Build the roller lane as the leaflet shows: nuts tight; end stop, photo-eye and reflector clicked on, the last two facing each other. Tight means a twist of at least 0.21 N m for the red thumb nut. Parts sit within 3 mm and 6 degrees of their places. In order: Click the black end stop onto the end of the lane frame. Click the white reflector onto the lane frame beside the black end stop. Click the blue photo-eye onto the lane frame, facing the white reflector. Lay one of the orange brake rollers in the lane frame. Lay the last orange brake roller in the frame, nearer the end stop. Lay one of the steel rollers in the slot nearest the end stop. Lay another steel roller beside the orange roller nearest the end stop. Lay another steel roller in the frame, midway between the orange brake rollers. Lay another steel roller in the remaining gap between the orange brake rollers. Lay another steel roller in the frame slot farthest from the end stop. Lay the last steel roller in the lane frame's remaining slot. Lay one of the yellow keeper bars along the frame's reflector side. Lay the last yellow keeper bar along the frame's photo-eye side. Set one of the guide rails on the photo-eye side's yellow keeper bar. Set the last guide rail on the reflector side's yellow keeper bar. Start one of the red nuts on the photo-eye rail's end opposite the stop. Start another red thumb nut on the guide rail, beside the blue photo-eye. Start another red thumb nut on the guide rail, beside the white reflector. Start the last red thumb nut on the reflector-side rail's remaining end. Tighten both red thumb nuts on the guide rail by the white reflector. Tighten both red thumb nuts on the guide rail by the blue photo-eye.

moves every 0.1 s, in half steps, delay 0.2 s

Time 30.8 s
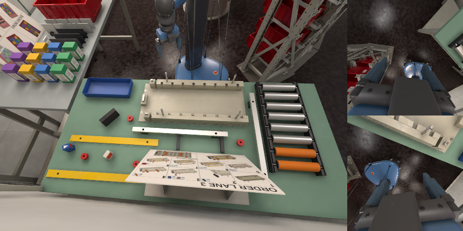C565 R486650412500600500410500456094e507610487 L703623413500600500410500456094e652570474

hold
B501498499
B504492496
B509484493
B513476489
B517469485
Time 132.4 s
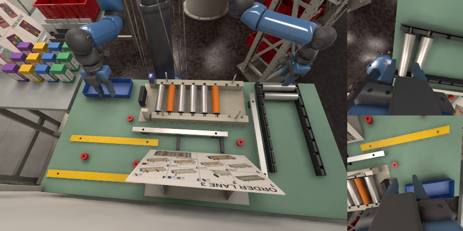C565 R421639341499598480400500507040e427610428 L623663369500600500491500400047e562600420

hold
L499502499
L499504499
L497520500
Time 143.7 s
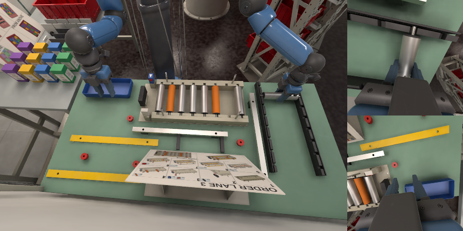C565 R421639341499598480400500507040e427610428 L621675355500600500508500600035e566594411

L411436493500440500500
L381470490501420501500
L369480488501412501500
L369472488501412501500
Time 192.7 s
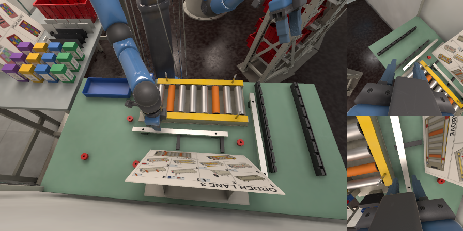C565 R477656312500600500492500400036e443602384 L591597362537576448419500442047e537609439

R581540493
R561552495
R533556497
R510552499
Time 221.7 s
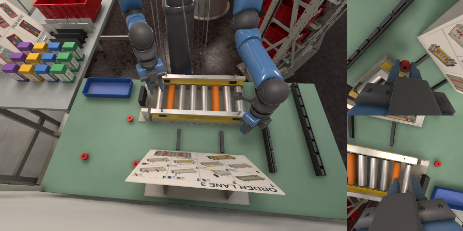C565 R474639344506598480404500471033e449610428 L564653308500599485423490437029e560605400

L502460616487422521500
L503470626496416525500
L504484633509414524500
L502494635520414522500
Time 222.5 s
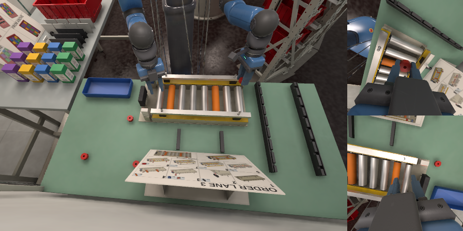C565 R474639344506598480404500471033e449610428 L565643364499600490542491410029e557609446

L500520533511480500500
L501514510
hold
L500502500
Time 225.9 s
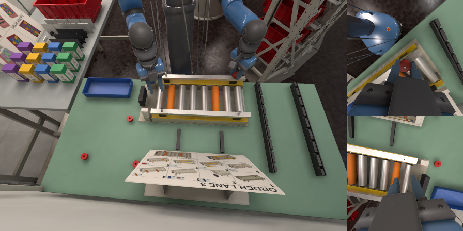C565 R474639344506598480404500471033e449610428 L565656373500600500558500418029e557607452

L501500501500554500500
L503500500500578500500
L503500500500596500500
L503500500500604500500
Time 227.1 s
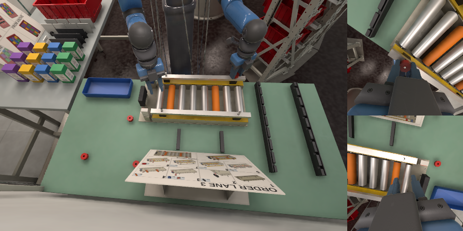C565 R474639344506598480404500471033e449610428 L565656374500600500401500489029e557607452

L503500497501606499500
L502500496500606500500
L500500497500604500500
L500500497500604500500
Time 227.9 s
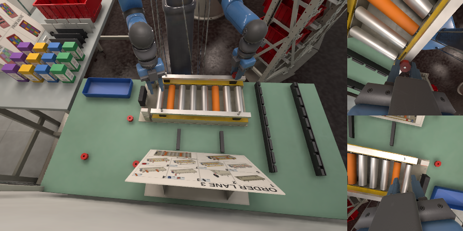C565 R474639344506598480404500471033e449610428 L565656373500600500484500599029e557607452

L499500499500604500500
L499500499500604500500
L499500499500602500500
L500500500500588500500
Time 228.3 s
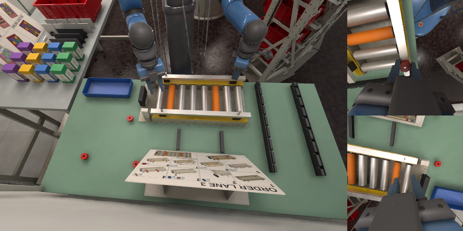C565 R474639344506598480404500471033e449610428 L565656373500600500560500580029e557607452

L500500500500566500500
L499500501500536500500
L499500501500512500500
hold
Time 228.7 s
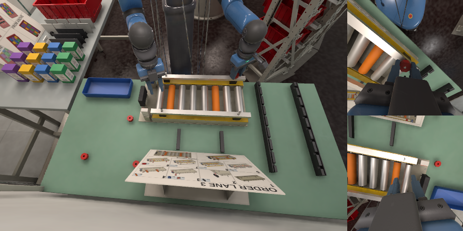C565 R474639344506598480404500471033e449610428 L565656373500600500591500542029e557607452

hold
L500500500500500500514
L500500500500500500512
hold
hold
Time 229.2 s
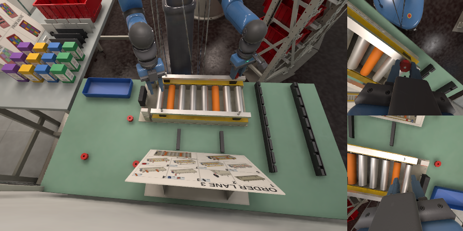C565 R474639344506598480404500471033e449610428 L565656373500600500591500540029e557607452

hold
hold
hold
hold
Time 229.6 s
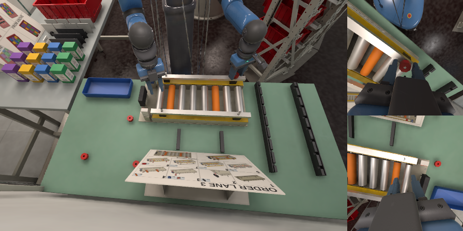C565 R474639344506598480404500471033e449610428 L565656373500600500591500541041e557607452

hold
R478510494503496503518 L501472499
R452520487506490503500 L506444497500492500500
R426532479510486505500 L526438492497456497500
R402542471512482508500 L547444486493418496500
R391546468515480508500 L559462481492398497500
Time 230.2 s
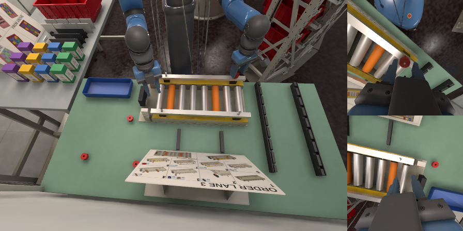C565 R466642342505598483406499466048e451610426 L566648373501600499588500547041e556608450

R391550468515480508500 L564480481490392498500
R399560471514480506500 L564488481487392498500
R415568476511484506500 L564488481486392500500
R447566487507490504500 L564488481486392502500
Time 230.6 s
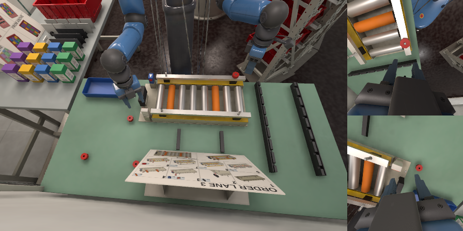C565 R443653335502600495412500452051e451610414 L580641369505600494529504596041e554609444

R479560495 L563486482484394504500
R496540498 L564484484483394505500
R500518500 L564484484481392506500
R500506500 L564484481480394508500
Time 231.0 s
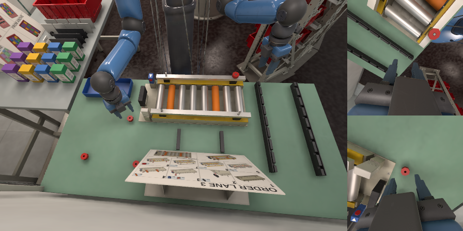C565 R433668332501600500415501447051e450610410 L594638365510599488449515585041e555610437

R500502500 L564482481478394509500
L563480482477394511500
L562478481476396512500
L560480482477400513500
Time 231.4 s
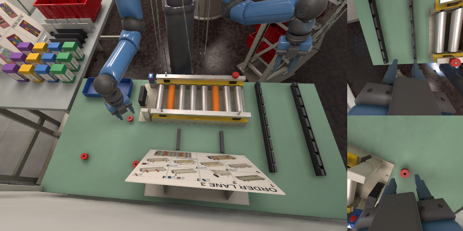C565 R433669332500600500415500447051e450610410 L608634361515597483403518517041e559610430

L556482486478408515500
L541486489481430512500
L527490491487454507500
L513494496494478503500
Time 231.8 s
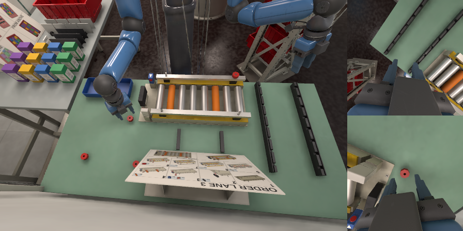C565 R433669332500600500415500447051e450610410 L621630358519596478416504446041e564610424

L503496500497494500500
hold
L500500500
R500500500500496500500
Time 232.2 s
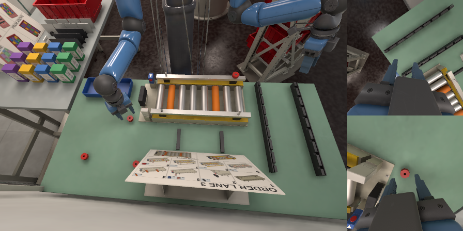C565 R433669332500600500415500447051e450610410 L624629357521595477425500433041e564610424

R501496499500484500500
R501496499500472500500
R500508500501468501500
R500526500501474501500
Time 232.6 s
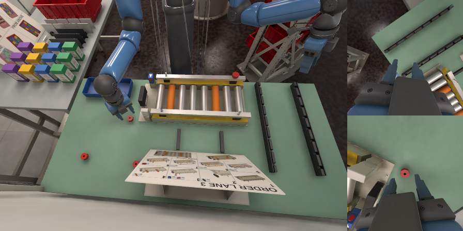C565 R433669332500600500420500440051e450610410 L624629357521595477425500434041e564610424

R500540500500486500500
R500546500
R500544500
R500534500
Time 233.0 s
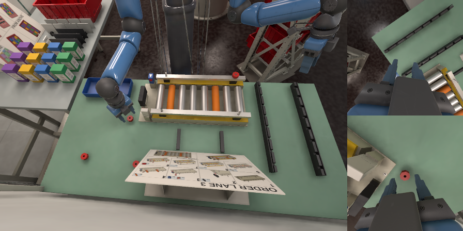C565 R433675332500600501431500428051e450610409 L624629357521595477425500434041e564610424

R500518500
hold
hold
hold
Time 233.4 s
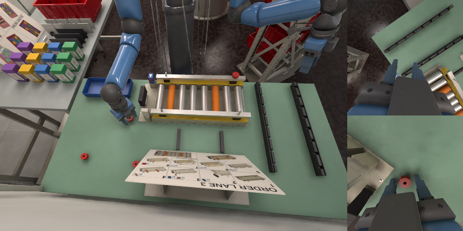C565 R433681331500600500431500428051e450610409 L624629357521595477425500434041e564610424

hold
R500500500500500500467
hold
hold
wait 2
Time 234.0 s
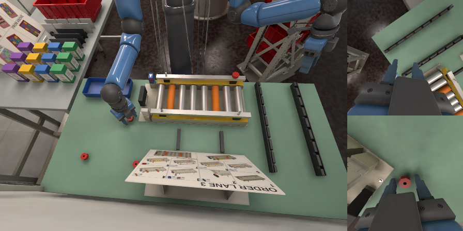C565 R433681332500600500431500428042e450610409 L624629357521595477425500434041e564610424

hold
hold
hold
R500472500
R503440503500498500500
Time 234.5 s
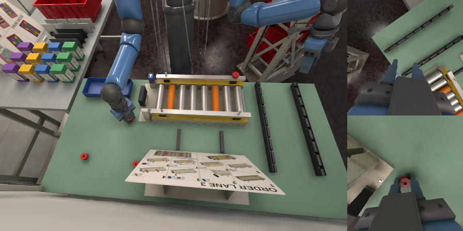C565 R433681332500600500431500428029e450610409 L624629357521595477425500434041e564610424

R511412512499486499500
R525396526500468497500
R550410557500436497500
R575434580499406496500
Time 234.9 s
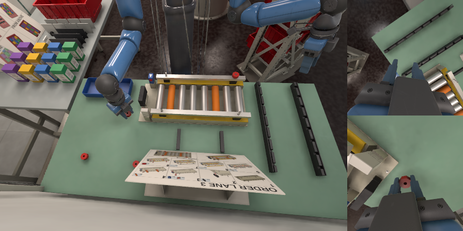C565 R436663334501600499440500420029e451610413 L624629357521595477425500434041e564610424

R586448592497394494500
R590456594497392494500
R593460594499390499500
R593462591499392501500
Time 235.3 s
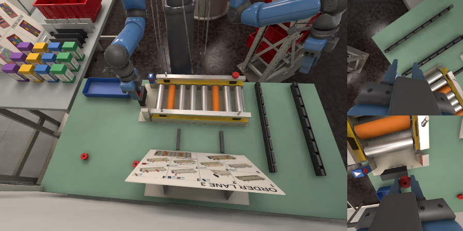C565 R454651354504600499512499401029e452609432 L624629357521595477425500434041e564610424

R589468584499400501500
R582474576500408503500
R568490565500422503500
R555512550501440501500
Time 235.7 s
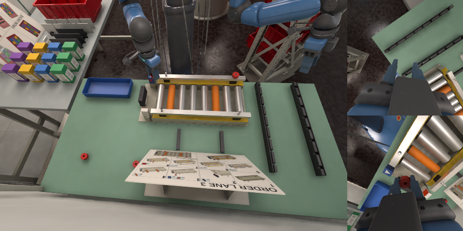C565 R473643373501600499577499437029e440606443 L624629357521595477425500434041e564610424

R534522531503464500500
R514518512503486500500
R504510502500496500500
R501506501
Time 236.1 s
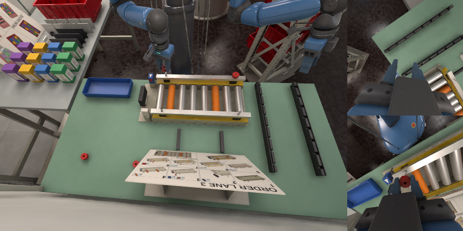C565 R481646380500600500593501462029e433605442 L624629357521595477425500434041e564610424

hold
hold
hold
R501502499
R503506500500500497500
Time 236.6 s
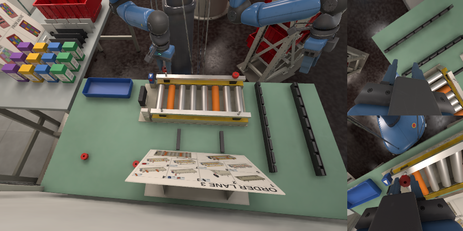C565 R481647380499600500593500463029e433605442 L624629357521595477425500434041e564610424

R503508500
R501510501
R500510500
R500510500
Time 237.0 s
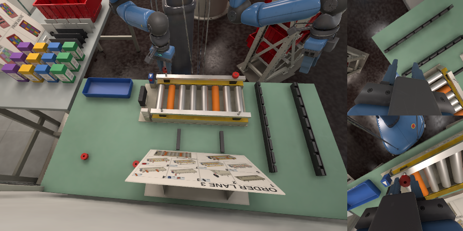C565 R481649380501600500593499463029e432605442 L624629357521595477425500434041e564610424

R500510500
R500510500
R500514500
R500500500
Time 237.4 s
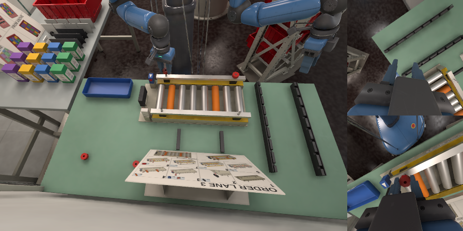C565 R481650380501600500593499463029e432604442 L624629357521595477425500434041e564610424

hold
hold
hold
hold
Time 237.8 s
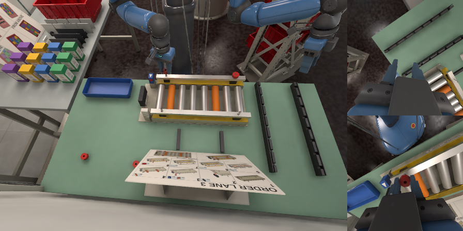C565 R481650380501600500593499463029e432605442 L624629357521595477425500434041e564610424

hold
hold
R500506500
R500510500
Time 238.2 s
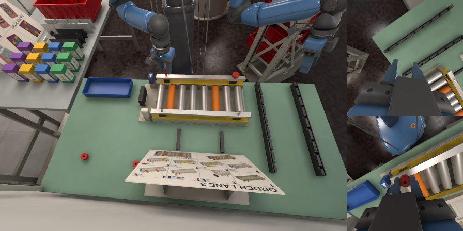C565 R481650380501600500593499463029e432604442 L624629357521595477425500434041e564610424

R500514500
R500500500
hold
hold
hold
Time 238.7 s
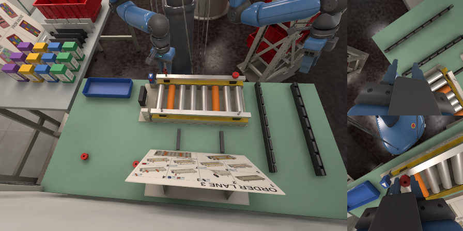C565 R481650380501600500593499463029e432605442 L624629357521595477425500434041e564610424

hold
hold
hold
R500502500
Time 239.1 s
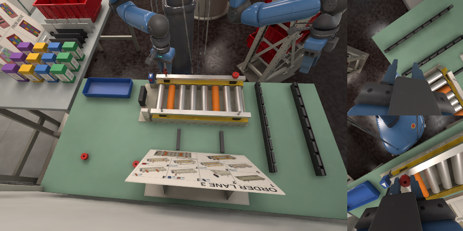C565 R481650380501600500593499463029e432605442 L624629357521595477425500434041e564610424

R500504500
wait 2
R500506500
hold
R497504500
R499504501
R501506501
R503504500
R501504499
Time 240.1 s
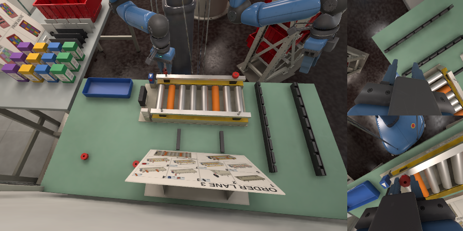C565 R481650380500600500593499463029e432604442 L624629357521595477425500434041e564610424

hold
R500506497
hold
R500504497
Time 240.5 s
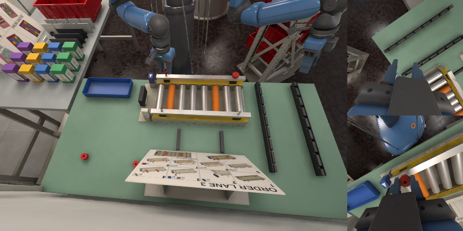C565 R481650380501600500593500463029e433605442 L624629357521595477425500434041e564610424

R497504497
R496504498
R497504500
R500504503
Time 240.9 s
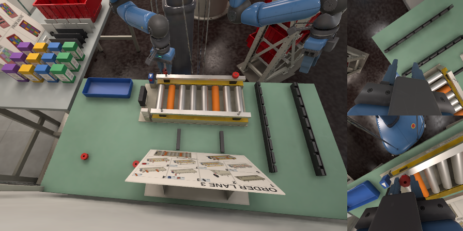C565 R481651380501600500593499463029e433604443 L624629357521595477425500434041e564610424

R501502501
R500502500
R500504500
R500506500
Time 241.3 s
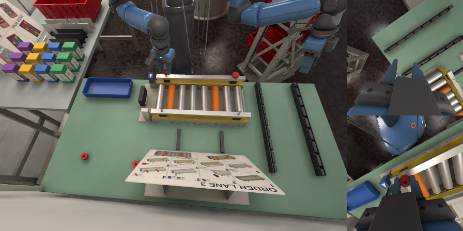C565 R481652380501600500593499463029e432604443 L624629357521595477425500434041e564610424

R500506500
R500506500
R500506500
R500506500
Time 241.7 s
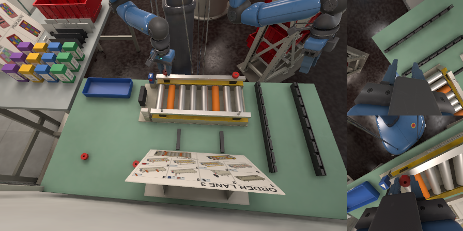C565 R481653380501600500593499463029e432604443 L624629357521595477425500434041e564610424

R500506500
R500506500
R500506500
R500506500
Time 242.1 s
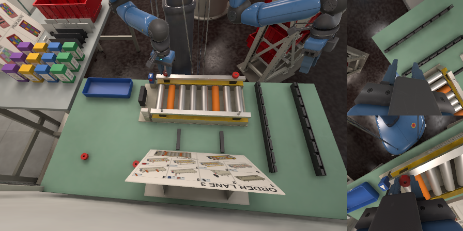C565 R481654380501600500593499463029e432604443 L624629357521595477425500434041e564610424

R501506501
R501506501
R501508501500500500500
R499508501
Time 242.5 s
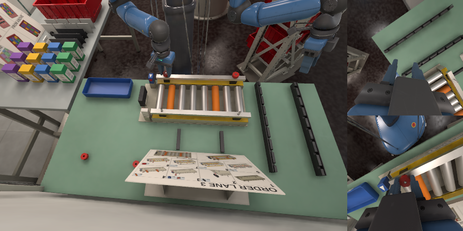C565 R481655380500600500593499463029e432604443 L624629357521595477425500434041e564610424

hold
R499508501501500501500
R499506501
hold
hold
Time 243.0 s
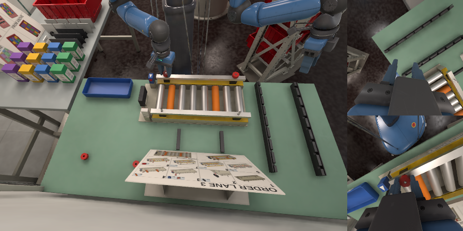C565 R481655380500600500593500463029e432604443 L624629357521595477425500434041e564610424

R500500500500500500500
L500500500
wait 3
R500500500500526500500
R500500500500556500500
R500500500500580500500
R500500497500596500500
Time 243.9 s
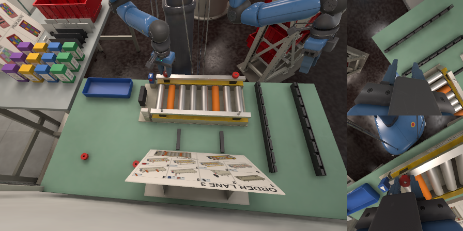C565 R481655380500600500586500450029e432604443 L624629357521595477425500434041e564610424

R500500497500604500500
R500500497500606500500
R500500497500604500500
R500500497500604500500
